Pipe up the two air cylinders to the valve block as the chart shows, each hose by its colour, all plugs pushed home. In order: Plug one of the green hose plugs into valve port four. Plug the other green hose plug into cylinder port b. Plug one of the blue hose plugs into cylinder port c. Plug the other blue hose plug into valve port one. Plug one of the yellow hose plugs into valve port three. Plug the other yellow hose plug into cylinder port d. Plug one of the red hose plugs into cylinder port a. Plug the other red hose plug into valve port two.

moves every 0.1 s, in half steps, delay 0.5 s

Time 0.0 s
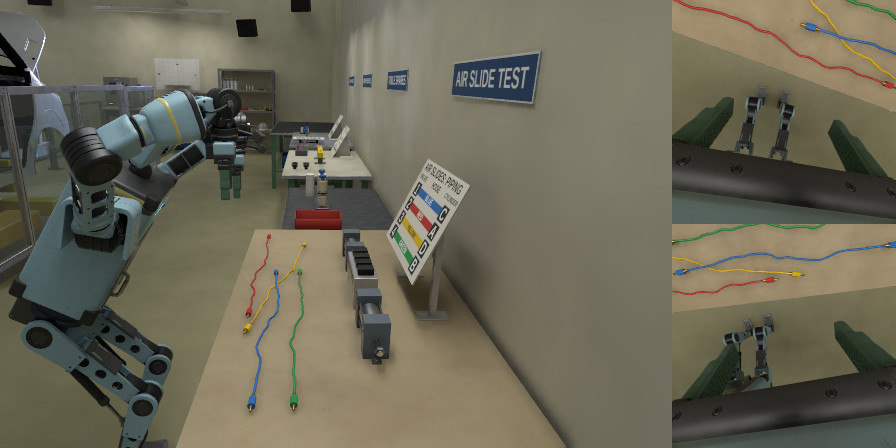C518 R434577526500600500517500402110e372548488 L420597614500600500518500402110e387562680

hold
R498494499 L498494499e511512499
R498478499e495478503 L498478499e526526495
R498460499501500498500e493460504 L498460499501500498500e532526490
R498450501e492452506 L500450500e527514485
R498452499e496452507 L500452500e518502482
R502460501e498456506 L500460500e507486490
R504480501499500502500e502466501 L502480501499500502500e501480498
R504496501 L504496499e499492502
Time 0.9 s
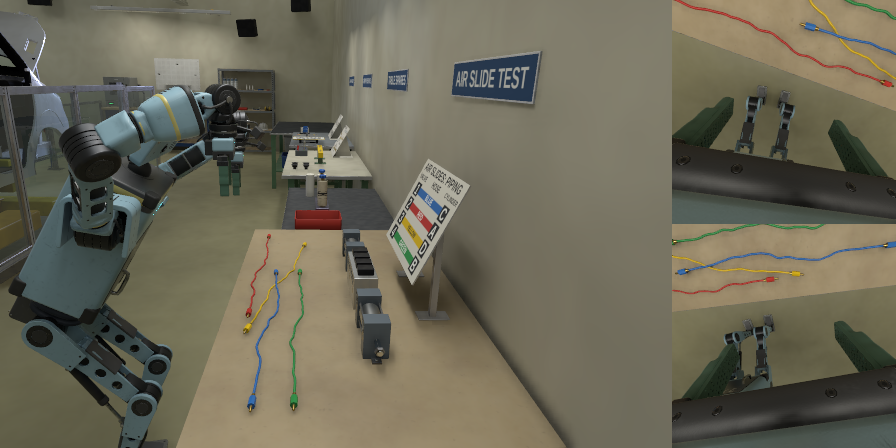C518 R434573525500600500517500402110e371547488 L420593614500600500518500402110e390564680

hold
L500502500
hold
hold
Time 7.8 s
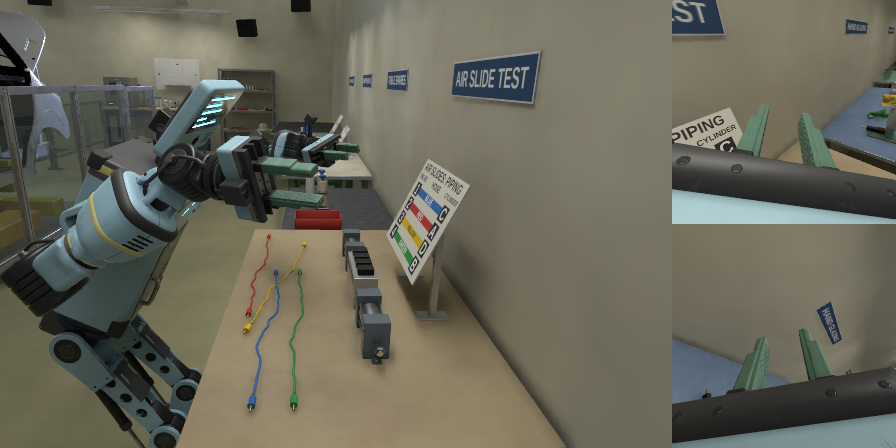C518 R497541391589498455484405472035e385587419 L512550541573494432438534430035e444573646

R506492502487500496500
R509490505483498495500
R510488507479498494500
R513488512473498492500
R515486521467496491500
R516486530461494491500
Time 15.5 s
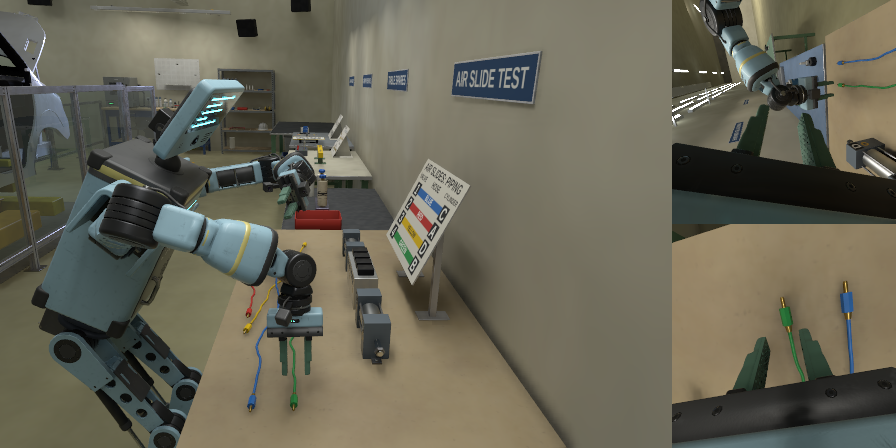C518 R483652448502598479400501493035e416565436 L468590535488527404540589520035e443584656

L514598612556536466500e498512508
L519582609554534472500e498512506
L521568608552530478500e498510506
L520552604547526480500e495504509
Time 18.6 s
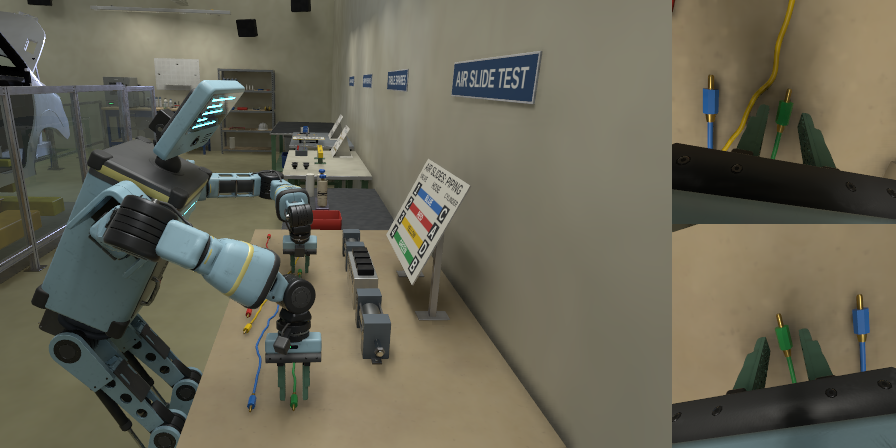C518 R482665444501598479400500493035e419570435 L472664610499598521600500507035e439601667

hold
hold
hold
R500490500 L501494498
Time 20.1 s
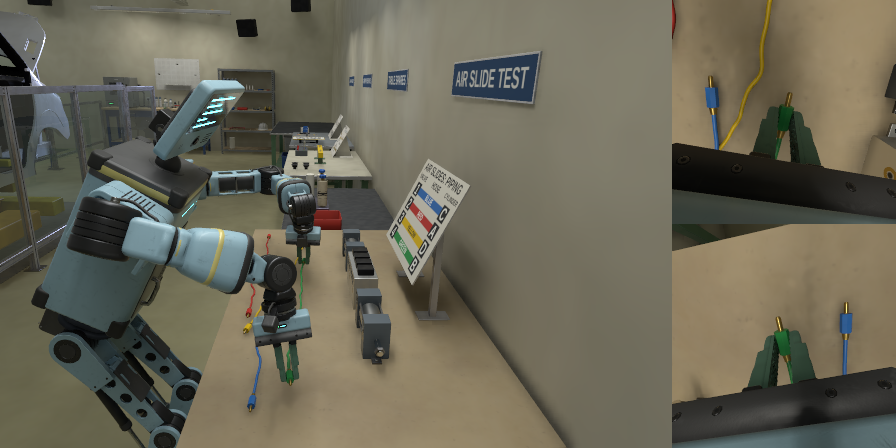C518 R480651444517596480403514481014e403570427 L476653609501598521600500494015e440595665

R485478516492484471500 L516476501500522500500
R487480525490484470500 L519476499500524500500
R491486537488482469500 L522476502500526500500
R505490564484476477500e496516505 L526476505500530500500
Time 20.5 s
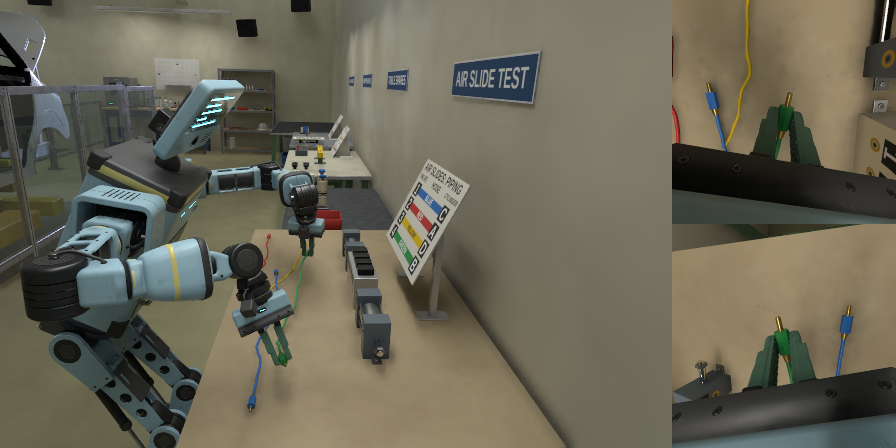C518 R477643446540590483411533468014e388595419 L480646608504598520598500480015e440592664

R516492588481472488500e536460490 L527480508500534500500
R521494579484476498500e551424481 L521486508500528500500
R517496551492484500500e539430488 L512492508500518500500
R514498531496490501500e530458496 L507496504500512500500
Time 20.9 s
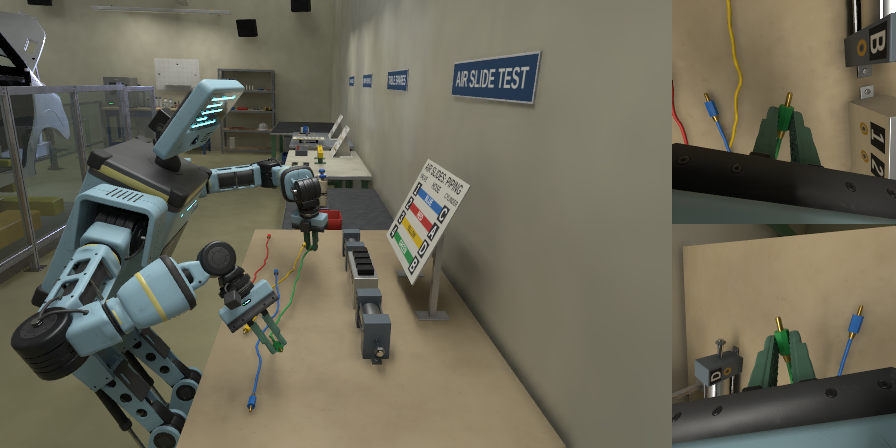C518 R474638450559579485424548455014e380621422 L483641608507598520594500465015e440589663

R514498525494492500500e534494506 L508496502500510500500
R515498527494492500500 L507500504500510500500
R515498529494490500500 L507498506500510500500
R518496532491490502500e548564530 L509496507500512500500
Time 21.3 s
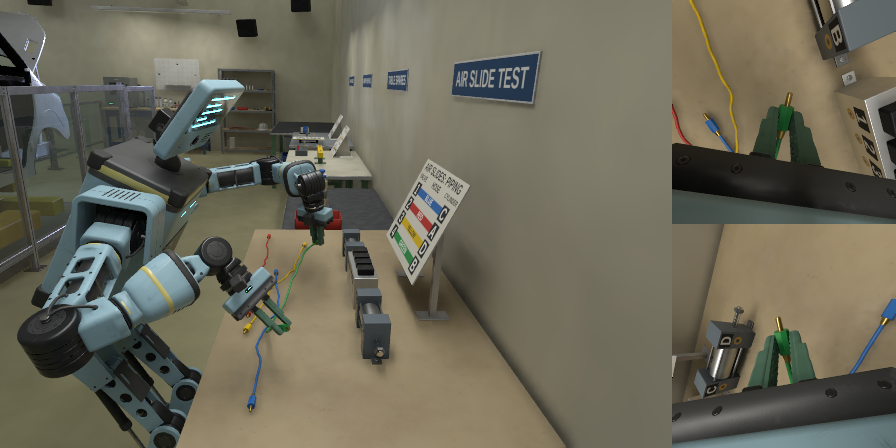C518 R477636466570570487439548437014e385615421 L488637609512598518583500445015e440587664

R526496549490486507500e579580552 L510498507500518500500
R536496569487482515500e607570568 L514502510500524500500
R542496585484478518500e619544578 L515502515500526500500
R543496596484476520500e617508577 L514504516498528499500
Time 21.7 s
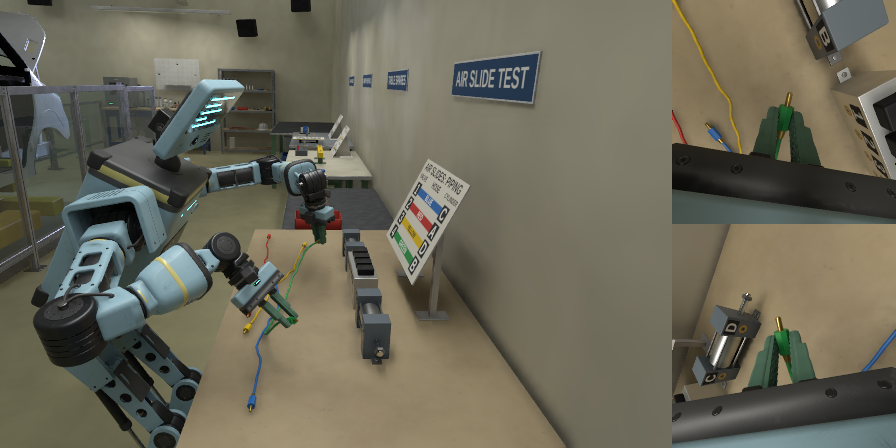C518 R480636472571570488444545431014e392613421 L490636610513598517578500438015e440587664

R539500603485476523500e612490580 L512508516498528499500
R535500604488476521500e600488587 L510510515500526500500
R532504607490476522500e586494591 L510512515500526500500
R530508606490476520500e575492594 L508514515500526500500
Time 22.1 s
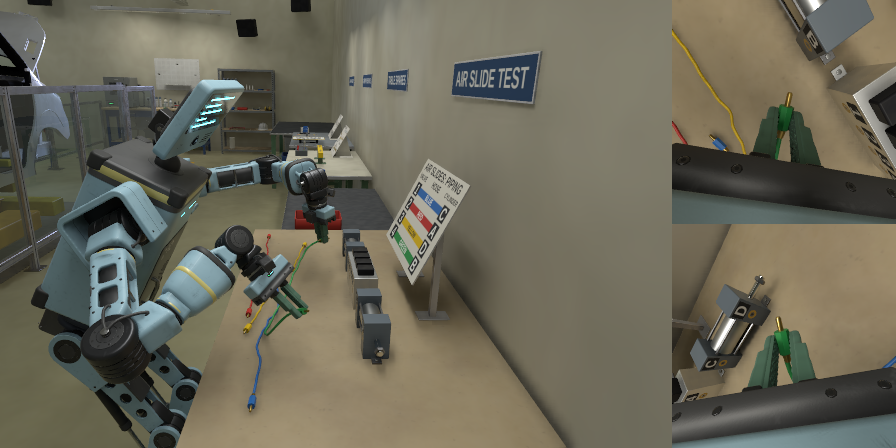C518 R485635482567573491450537422014e407628431 L492636612515598515569500428015e439587666

R525512609490476520500e566474583 L507518512500524500500
R521516610492476521500e559452571 L507520512500524500500
R519518609494474521500e552438565 L509520513500526500500
R515526608496474522500e545438567 L507524512500526500500
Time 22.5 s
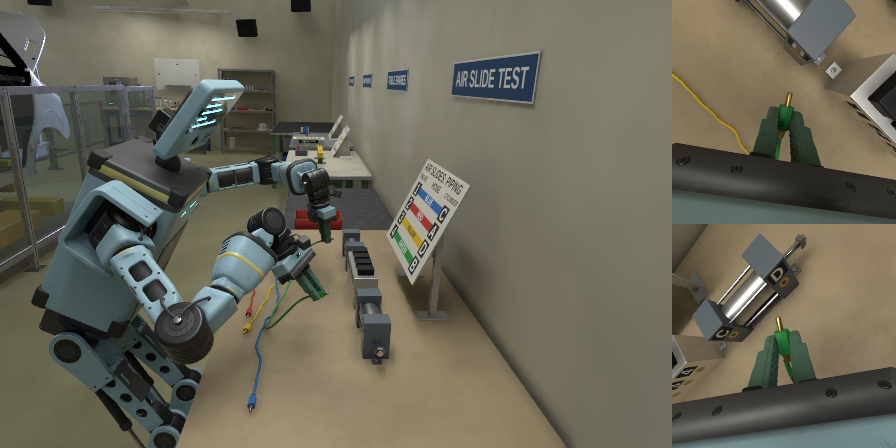C518 R494635504556583493460519410014e431628449 L495637615518598511553500415015e437588669

R511534605497474524500e538448571 L505530510500526500500
R509540598497472524500 L507534510500528500500
R510546580498474520500 L508536509499524502500
R510552561500476515500 L507538504499520502500
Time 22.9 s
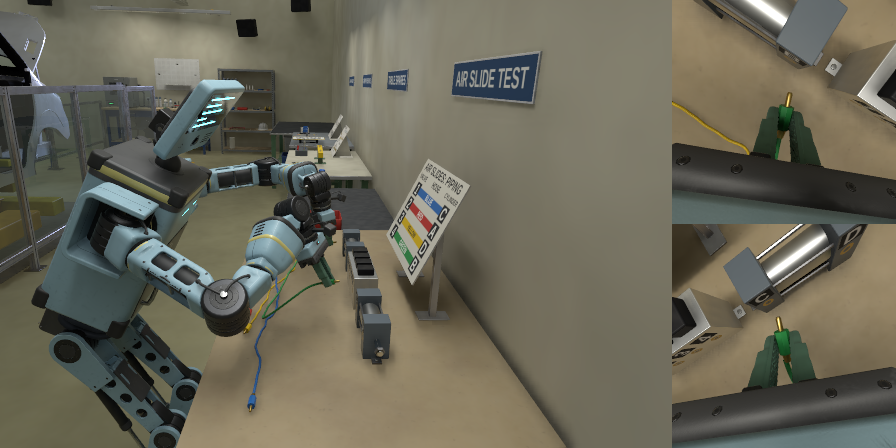C518 R499637525545589495473508404014e446622468 L496640618520598508538500408015e436590672

R508548536500484506500 L504534501500514500500
R506536516501494502500 L504524501
R503520505 L502512501
hold
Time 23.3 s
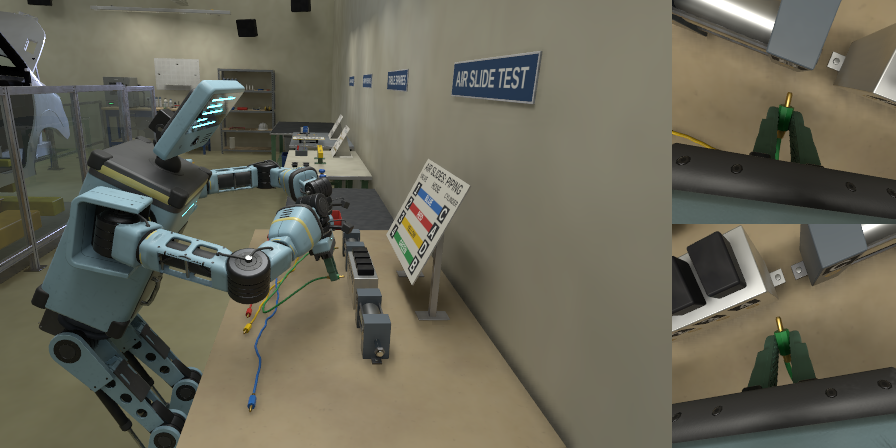C518 R502645550527596498494500400014e455612484 L498647621521598504516500401015e434593675

hold
hold
hold
hold
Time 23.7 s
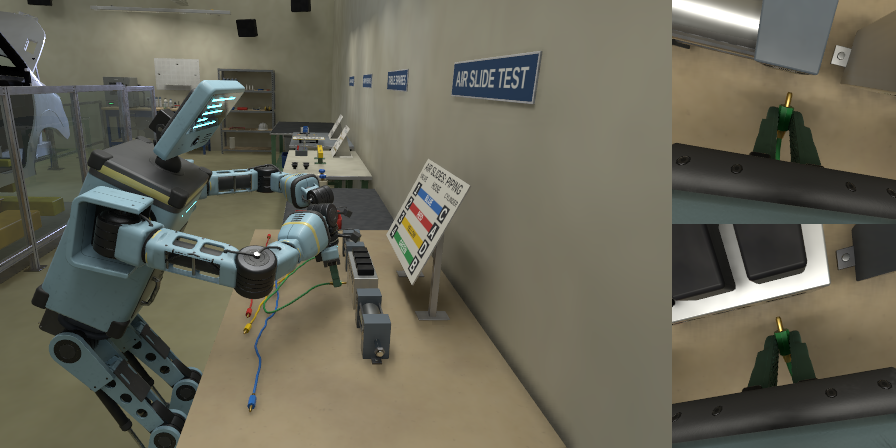C518 R504654559521598501506500400014e455614493 L499654622521598502506500400015e434597675

R501498498
R502496499
hold
hold
hold
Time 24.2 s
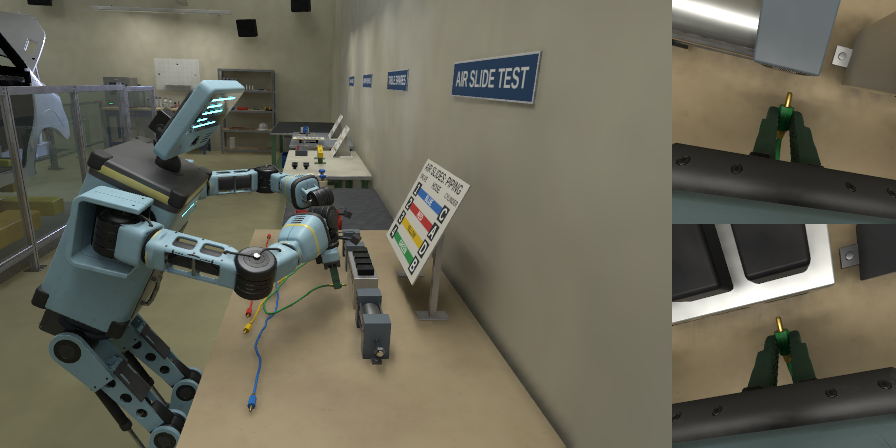C518 R504655559520598501506500400014e455615493 L500654622521598502506500400015e434597675

hold
hold
hold
R505506491 L506502508
R509510484 L513504514501500498500
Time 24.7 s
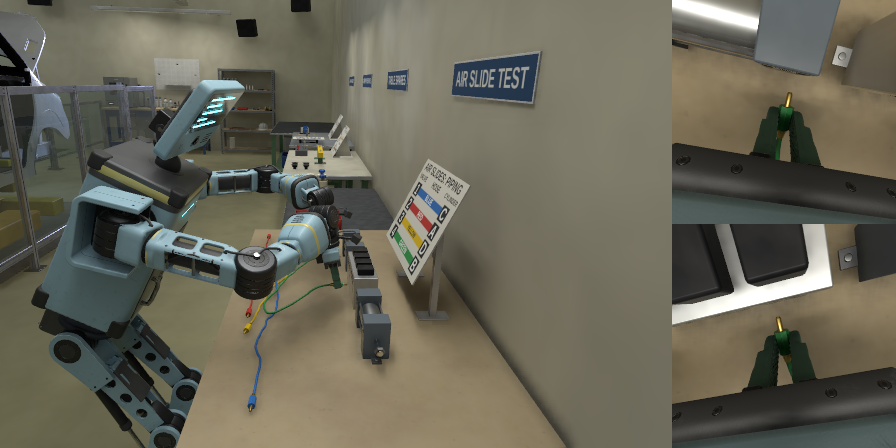C518 R504655559520598501506500400014e455614493 L500654622521598502506500400015e434597675

R511510482 L515504515
R512506489500498500500 L516502511501500498500
R512504495 L515500506
R513502499 L514500502
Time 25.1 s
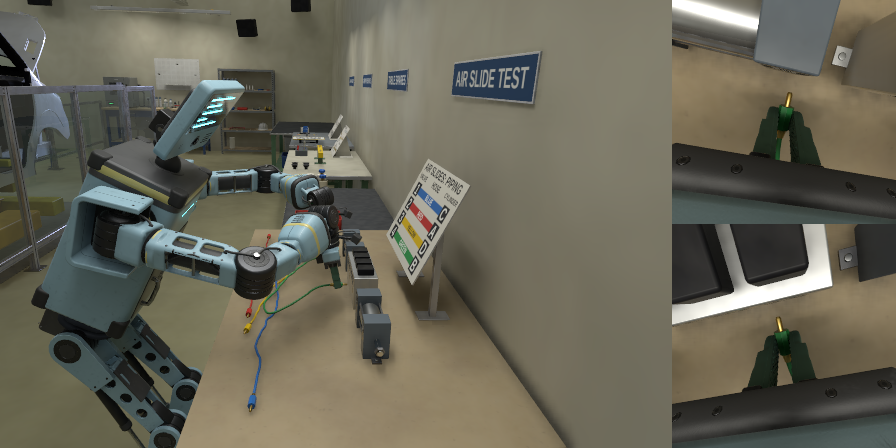C518 R504655559520598501506500400014e455614493 L500654622521598502506500400015e434597675

R515500500 L515500500
R516500501 L516500501
R518498501 L516500501
R522498502 L520500502
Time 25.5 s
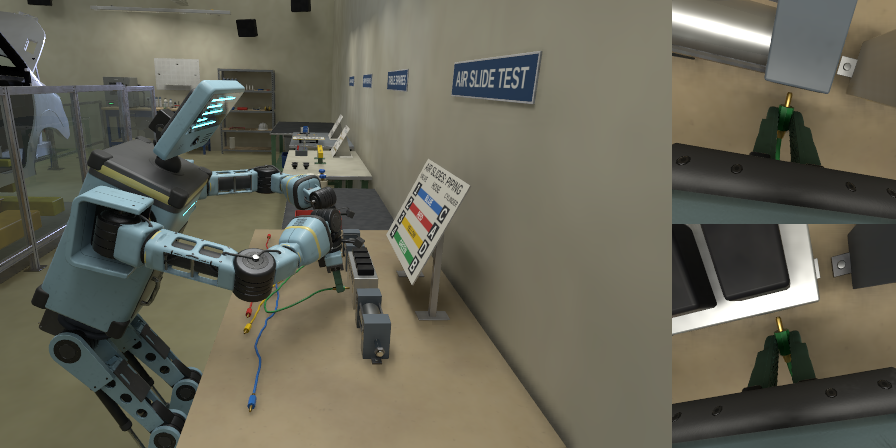C518 R506657556520598501507500400014e455615491 L503655624522598502507501400015e434598675

R527498501 L527502501
R527498501 L527502501499500498500
R532498503 L531502501
R533498501 L533502501
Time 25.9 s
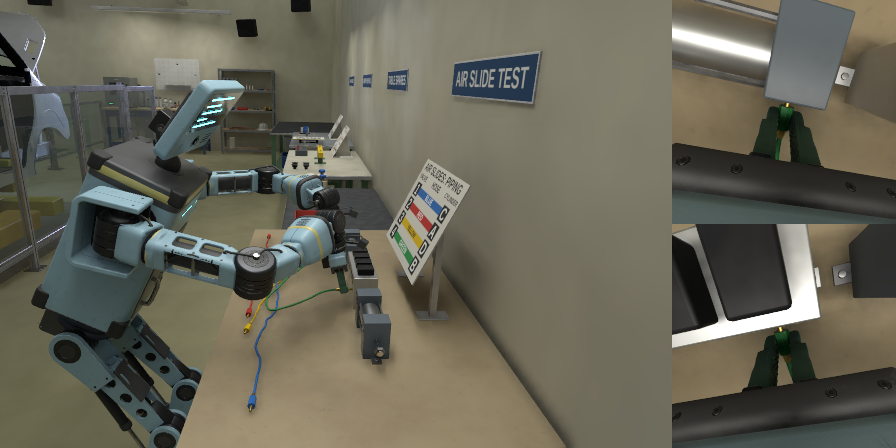C518 R509657556520598501507500400014e455614492 L505655625522598502507501400015e435598673

R529498502
hold
hold
R518498501 L516500501e499490504
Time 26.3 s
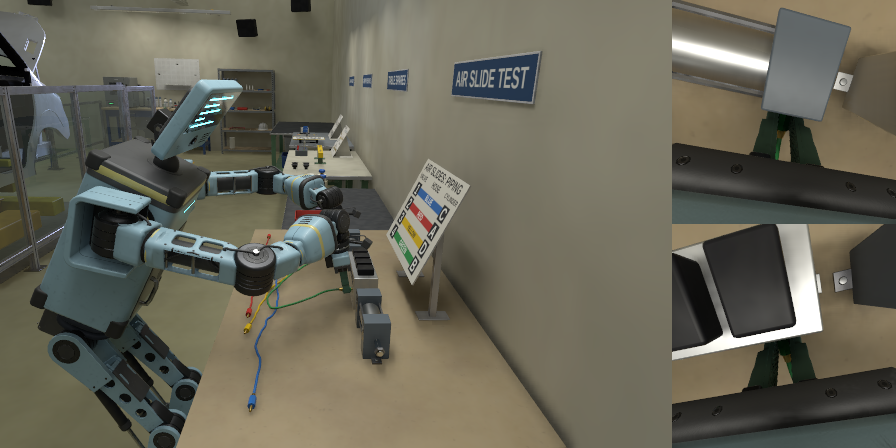C518 R511657556518598501507500400014e456613495 L507655625521598502507501400015e436598671

R510500501 L508500500
R506500500 L504500499
R506500500501500496520 L502500499499500496520
hold
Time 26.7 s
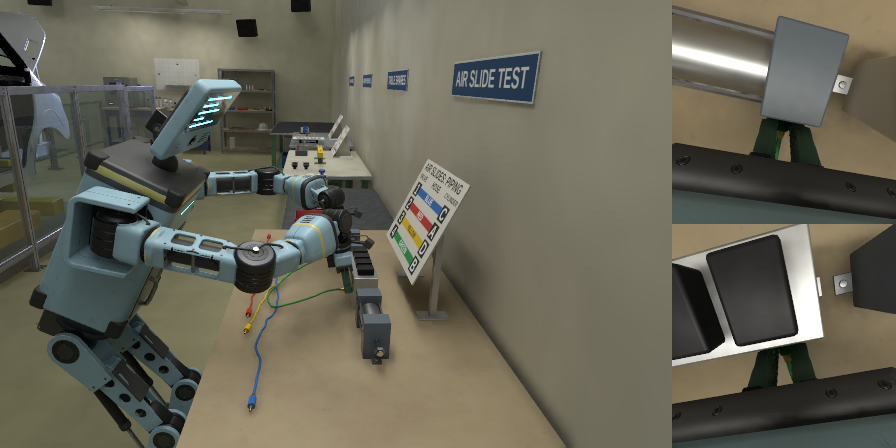C518 R512657556517599501507499400014e456613497 L508655625520598502507501400015e437598670

R502500501
hold
L499498502
R498492499 L498490501
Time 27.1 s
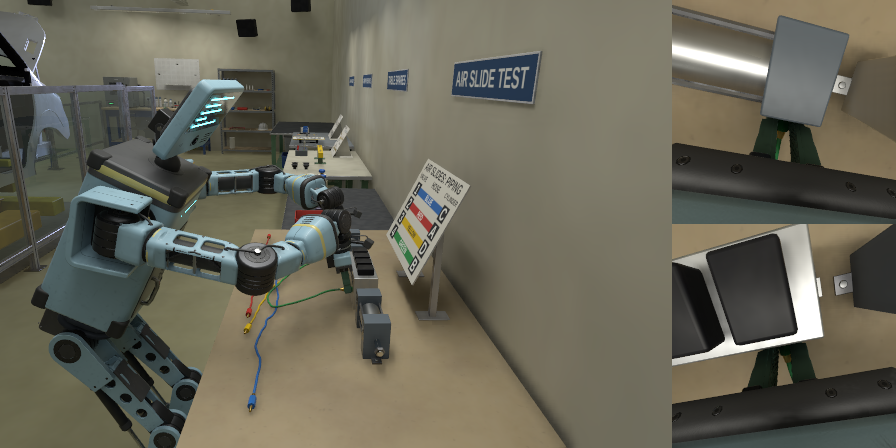C518 R512657556519598501507500400014e456613495 L508655625521598502507500400015e437597671

R494478500 L496478501
R490458497500506500500 L492464500500494500500
R484444491500512500500 L486456498500486500500
R477442473500520500500 L480456496500476500500
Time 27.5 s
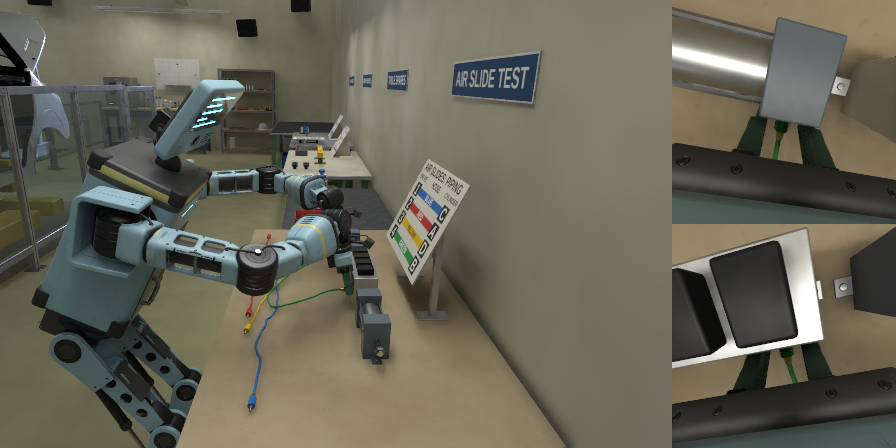C518 R513657556519598501507500400034e456613495 L508655625522597501507500400035e436597672

R470448452500528500500 L476460495502468501500
R465470432500532500500e490486435 L469470493501464502500
R461490418500534500500e484482418 L463476490500464500500
R459502409500536500500e478480410 L460486488500462500500
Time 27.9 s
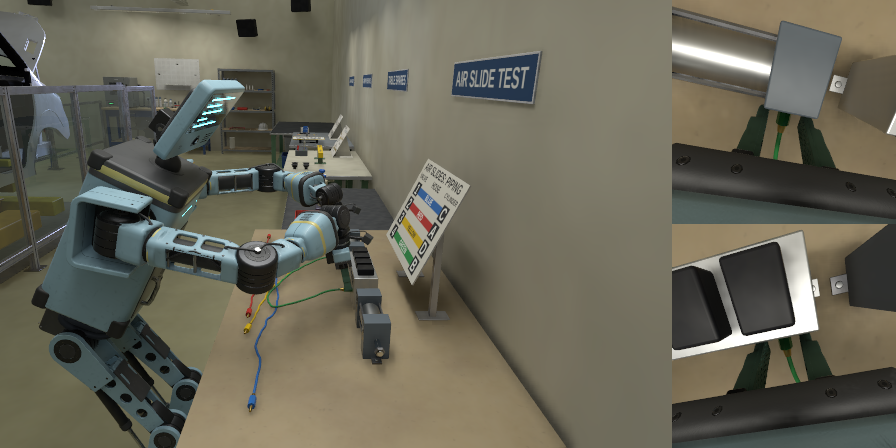C518 R511652556520598501505500400034e456611494 L507651625522597502508500400035e436595673

R460504407499536502500e471478411 L458494488500462500500
R462506408501536502500e466482415 L456500485499464502500
R461504410501536502500 L456504485499464502500
R459506409499536502500 L456506485500464500500
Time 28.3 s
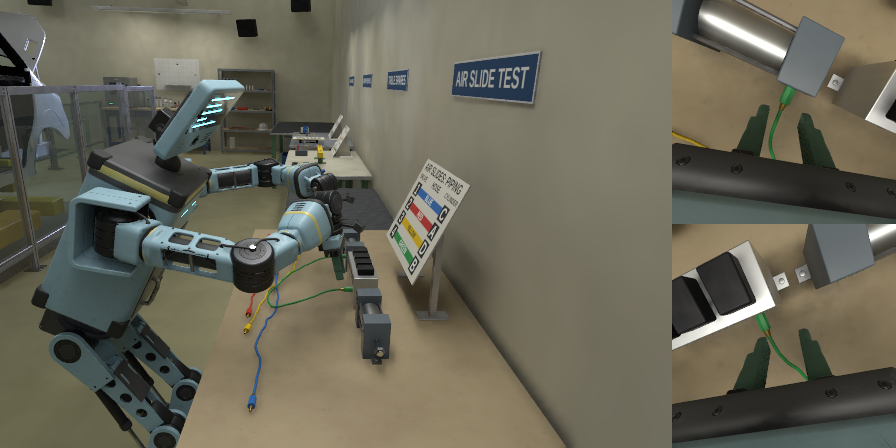C518 R505642547520598497487500401034e455607485 L502642624521597507529500404035e435591673

R459506409499536502500 L456506485500464500500
R461504410500534500500 L456506485500464500500
R463504410500534500500 L456506485500462500500
R461506410499536502500 L456504485499462502500
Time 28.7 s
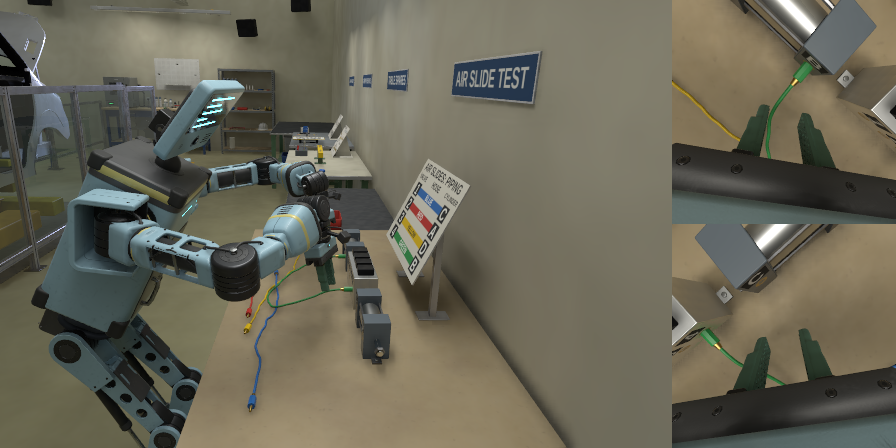C518 R497642527519598492461500408034e450603466 L493640621519598512555500416035e434589674

R461504410499536502500 L457504483499464502500
R461504410500536500500 L457506483500464500500
R459504409500536500500 L454506485500464500500
R459504409500536500500 L454506485500462500500e504498493
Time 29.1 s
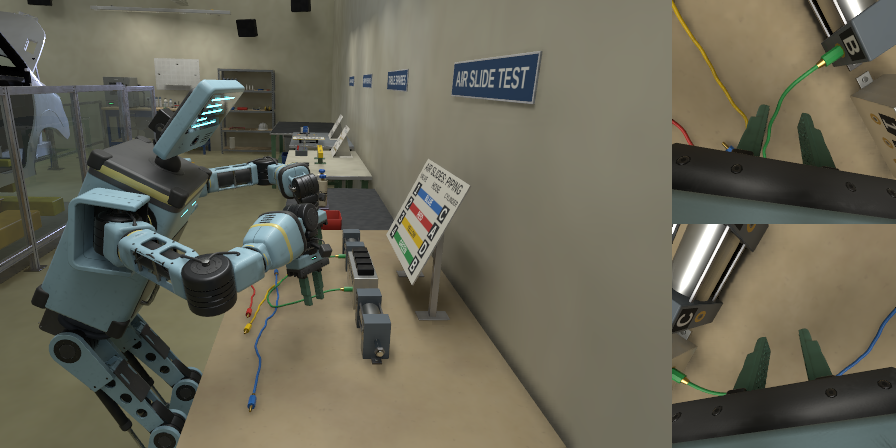C518 R488643507516598487438500422034e440604450 L484642618515598516575500434035e435590674

R461504412500534500500 L457508483500464500500e504498495
R461504410499536502500 L457512483500464500500
R461506412499536502500 L458514486500464500500
R461512412500536500500 L458518486499462502500
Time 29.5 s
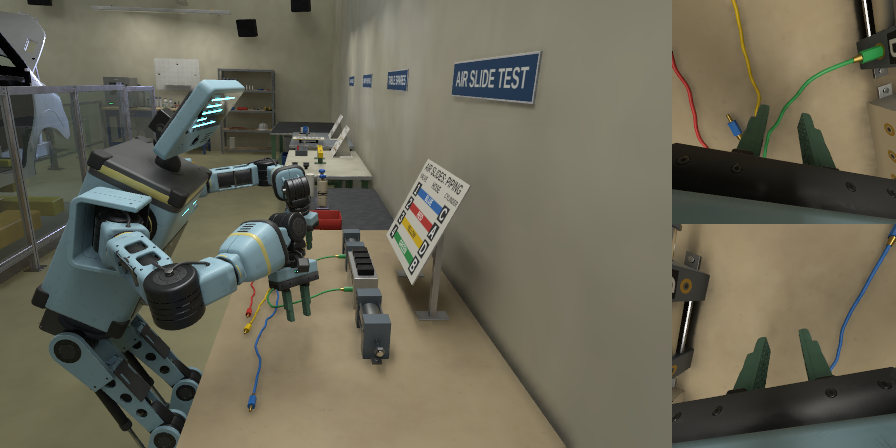C518 R480644488512598483419500441034e427603437 L474643614509598519590500457035e435590672

R463520419500534500500 L461520485499464502500
R468528429500530500500 L466520486500468500500
R477530443500524500500 L472520490500474500500
R485526465500514500500 L477518491500484500500
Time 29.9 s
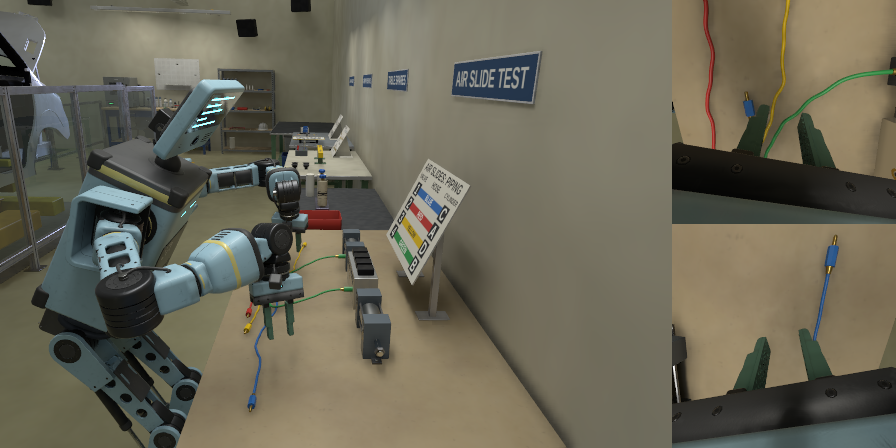C518 R471645468508598481406500465034e412601427 L465645610504598521599499483035e436591671

R491518481 L483516493
R496510491 L490510497
hold
R500500500
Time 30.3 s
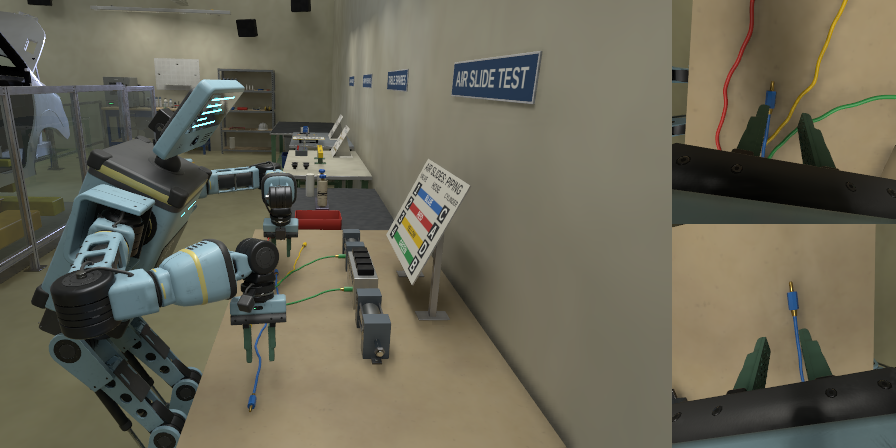C518 R463649451502598479401500489034e397599421 L456649607498598521599500510035e437593670

hold
R500500500
R500506500 L502506501
R499516498 L501516502
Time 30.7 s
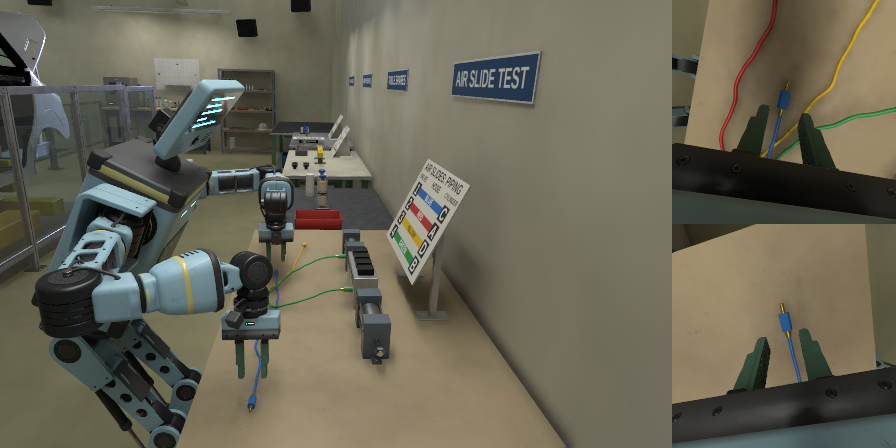C518 R461653445501598479400500496034e393598420 L452652606497598521599500517035e438595669

R497530495 L501530504500502500500
R498542491 L500542506
R499548489 L498546508498502499500
R498546491 L498544508
R500534494 L498534506
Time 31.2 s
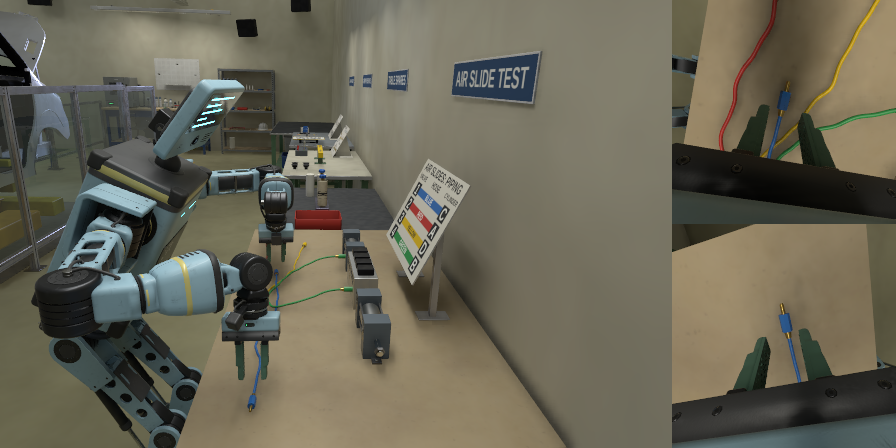C518 R461654445501598479400500495034e393598420 L453653606496598521599500517035e437596669

R501522496502500501466 L501522504500500500466
R501512498 L499510502
R500504500500500500500 L500504500
hold
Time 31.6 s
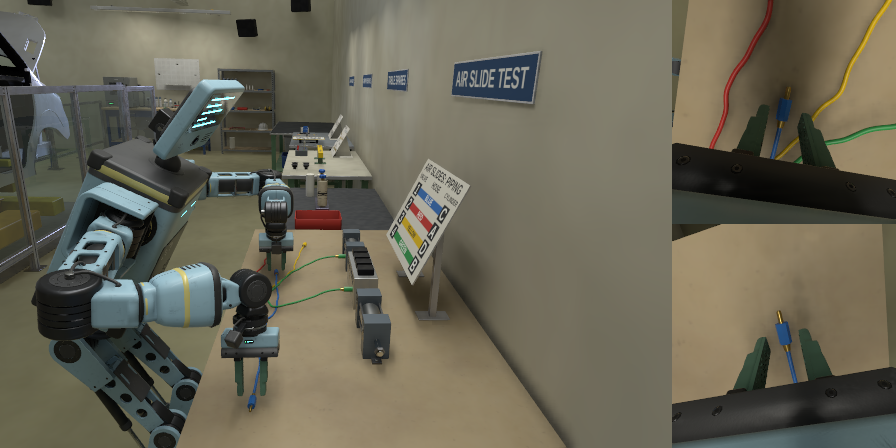C518 R460663443501598479400500495034e392599420 L452662608497598520599500516035e437600671

L500502500
hold
hold
hold
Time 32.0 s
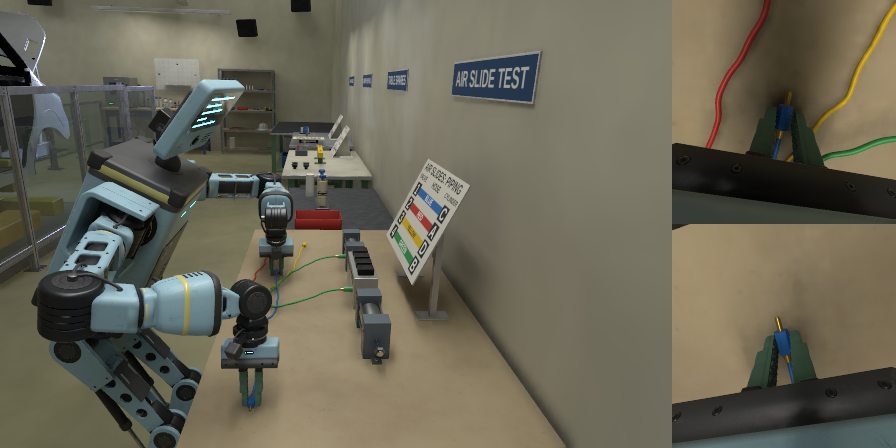C518 R460667442500598480400500496015e392600420 L452666608497598520599500516015e436603671

hold
R498492499 L498492499e502486501
R494478500 L494478500e502478501
R484456499 L485454500e499476504
R473436499 L473436499e496470505
R457424496 L457424498
R443420494 L447420497e496444505
R447428495499498502500 L451426498e496434501
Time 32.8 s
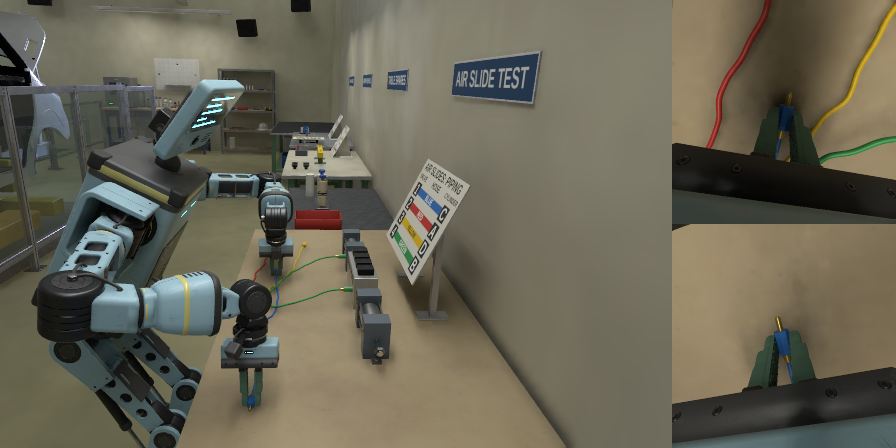C518 R460666442501598479400500496014e392599420 L452665608497598520599500516014e436602671

R463440498499496502500 L465438498502504501500e496446501
R487456501500486500500 L486454498502516501500e497462495
R507470504500474500500 L505470497501526502500e500476494
R523476509498466499500e515508500 L521476498499534502500e497468497
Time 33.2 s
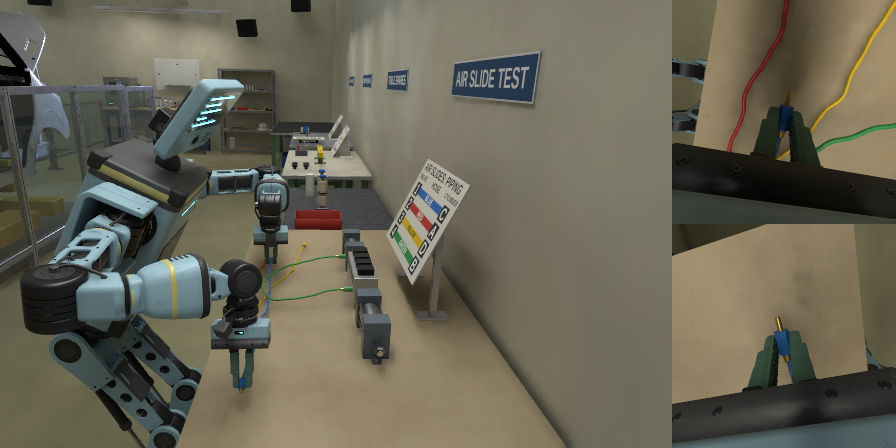C518 R455654442501598479400500495014e386595418 L447653608497598520599500516014e435595673

R530480511498466501500 L532480499499536502500e494470500
R540480513500466500500 L542478498500536500500e499482498
R551480517500464500500 L551480496500536500500e503492497
R560486523498464499500 L559488496500538500500e504500495
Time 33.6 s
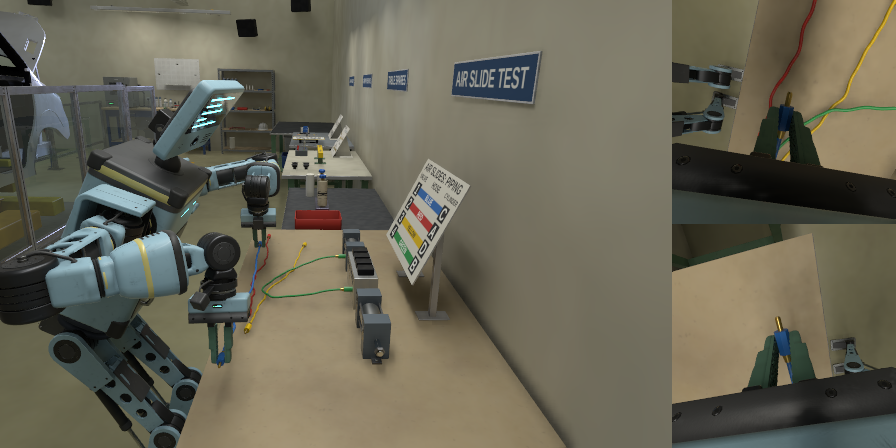C518 R447641441502598480400500491014e377591418 L439639607498598520599499510014e435584673

R568488530498464499500 L566490496500538500500e504502493
R571490537501466498500 L572490496500536500500e508502488
R573492544501464498500 L575492492500538500500e510504486
R575494551498464499500 L576496489498538499500e511504482
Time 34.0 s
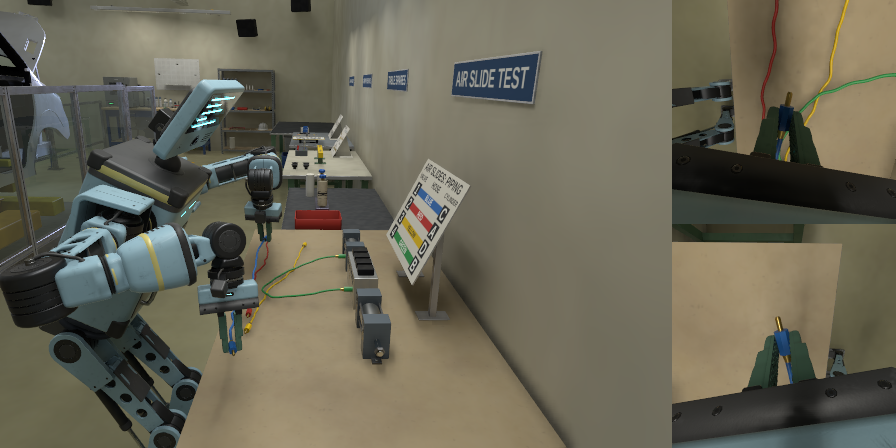C518 R453636444507598481406500466014e383592418 L445634607503598520599500484014e434579672

R576500561498464499500 L576502489498538499500
R573504571500464500500 L577506487501538498500
R569506578501466498500 L573506485501538498500
R563508587501466498500 L565510483500536500500
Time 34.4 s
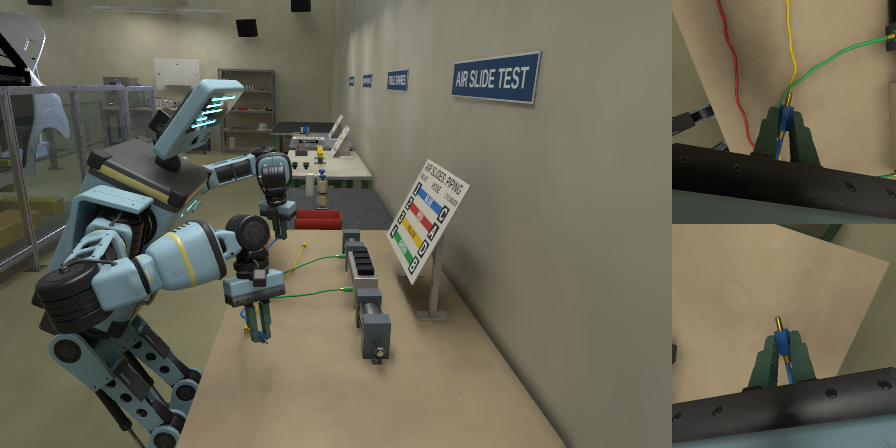C518 R467633450512598483419500442014e397596421 L459632606508598519591501458014e435579670

R555512593501466498500 L559514482498534499500
R545514596500468500500e561508549 L554516480498534499500
R540516601500468500500e560504553 L545518482500534500500
R533520603501468498500 L537520479501534498500
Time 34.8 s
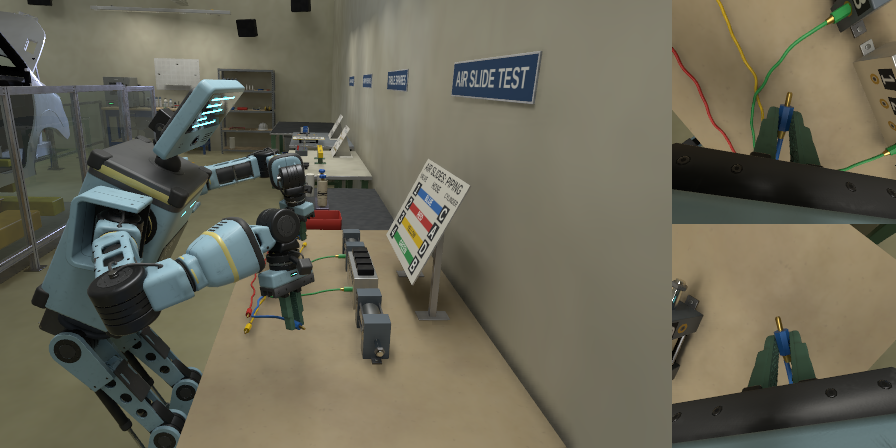C518 R483633463516598487437500422014e414600428 L476632604513598516575501434014e438581666

R527524603501470498500 L533524480499532498500
R521526602500470500500 L528526481498532499500
R516530604500470500500 L524532482500532500500
R513538601500468500500 L520538483500534500500
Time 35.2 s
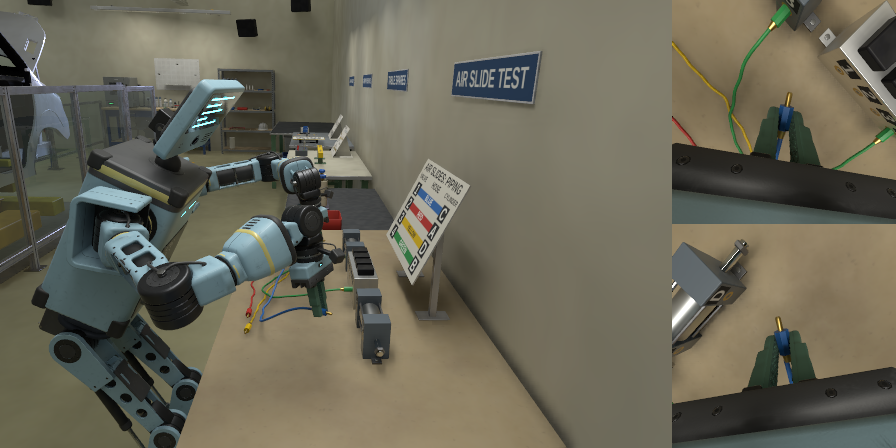C518 R495636483519598492458500409014e429603439 L489634600517598511556500417014e441583660

R510544595500468500500 L515544484500532500500
R508548573501476498500 L512548487500526500500
R508548552501484498500 L511548491498518499500
R506540529500492500500 L508540494
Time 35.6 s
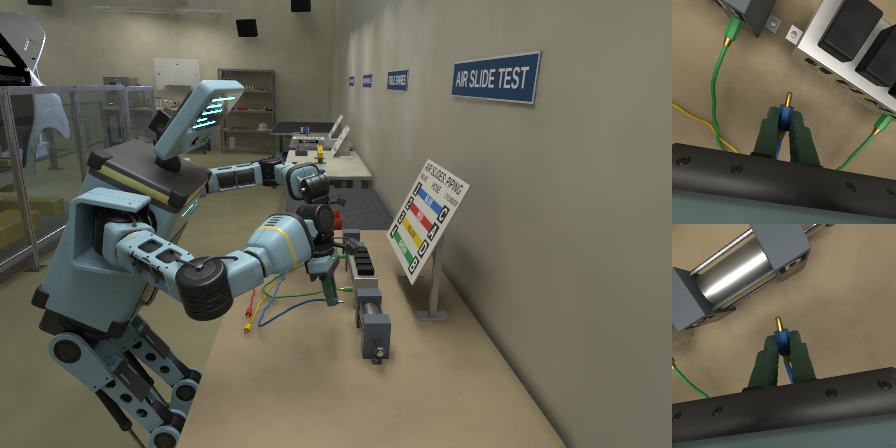C518 R501640502520598496478500402014e441605451 L496638597519598508536500407014e443587656

R505528512500496500500 L505528497500502500500
R501514502 L502514499
hold
hold
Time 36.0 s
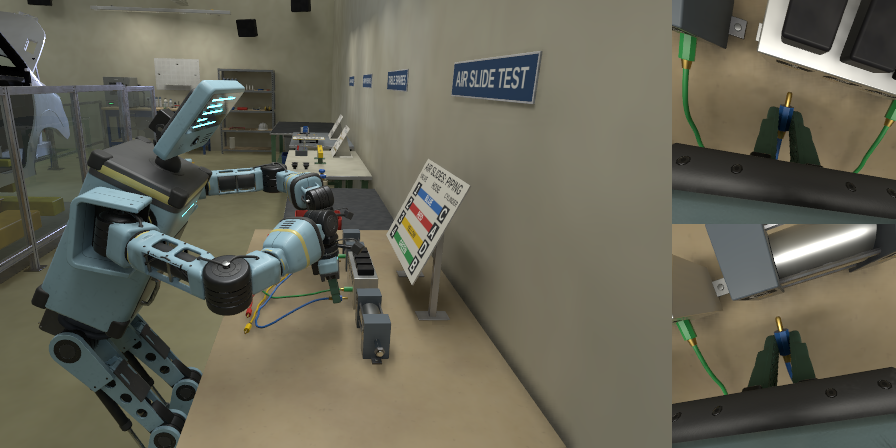C518 R504650525521598500503500400014e448609463 L500649593520598503511501401014e445592654

hold
hold
R506502493 L506498508
R512502487 L512498516500502500500
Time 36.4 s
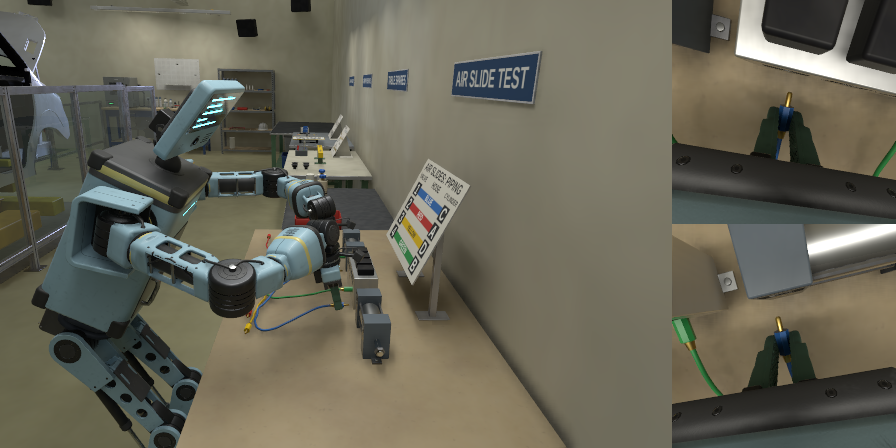C518 R505657529521598501507500400014e449612466 L502655592521598502507500400014e445596653

R514502487 L515498515
R515502492 L514500510
R515500498 L513500504501500498500
R515500500 L514500502
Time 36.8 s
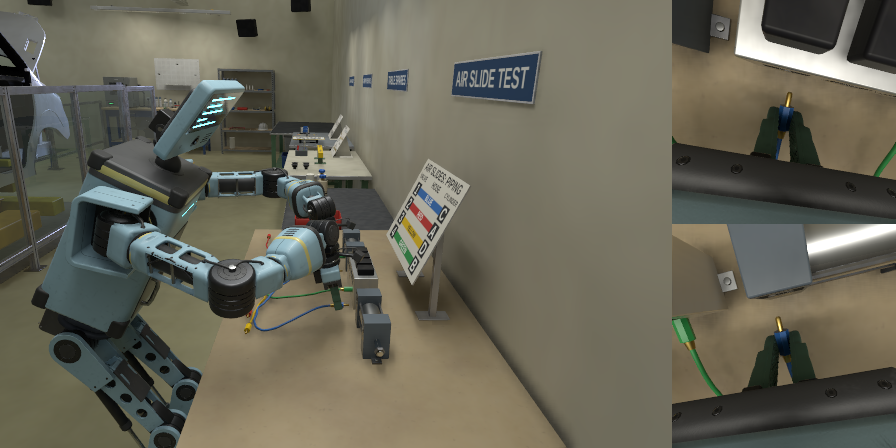C518 R505656529521598501507500400014e449612466 L502655592521598502507500400014e445596653

R515500500 L515500500
R516500501 L515500500
R516500502 L516500501
R520496502 L520500502
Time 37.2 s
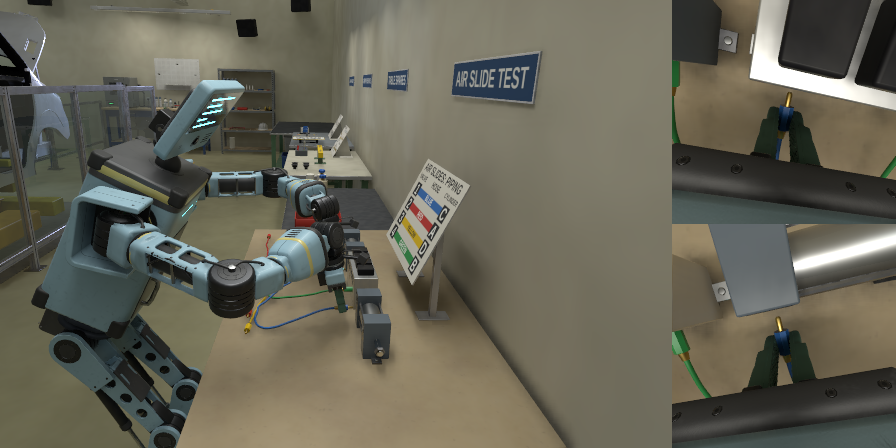C518 R508657526521598501507500400014e448612466 L505655595521598501506500400014e445596654

R525496501 L527500501
R527496501 L527500501
R530496502 L532500503
R532498503 L537500502
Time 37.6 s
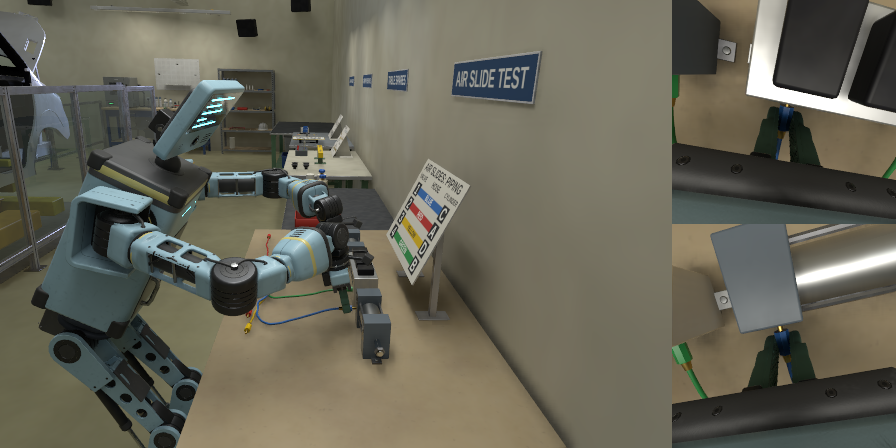C518 R511657526520598501507500400014e449612468 L507655595521598502506500400014e445596652

R529498502 L537502502
hold
hold
L529500502
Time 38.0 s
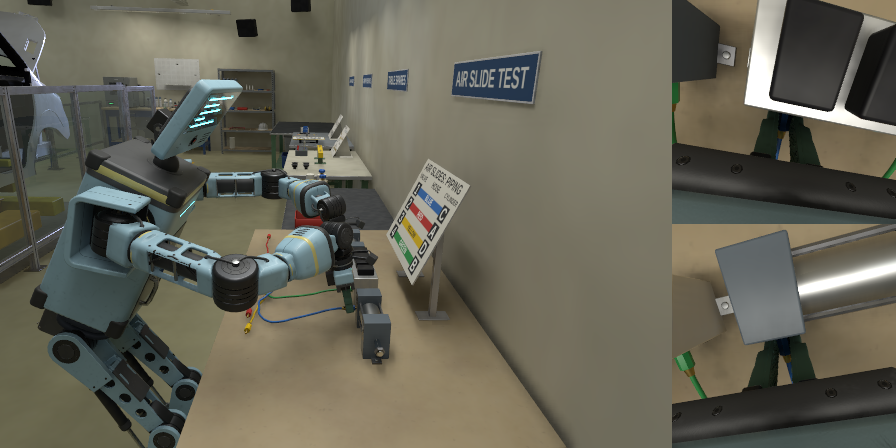C518 R512657527519598501507500400014e450611471 L509655595519598502506501400014e446596649

R525498501 L525500501
R516498501 L516500501
R506498500 L506500500
R504498499 L504500501
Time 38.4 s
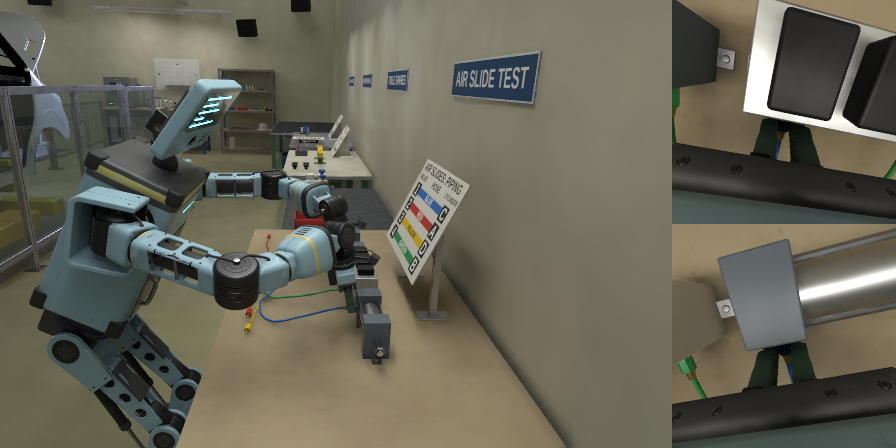C518 R514657527518598501507499400014e451611472 L510655596519598502506501400014e446597648

R502498499501500496520 L502498501499500498520e498490506
hold
R502500501
hold
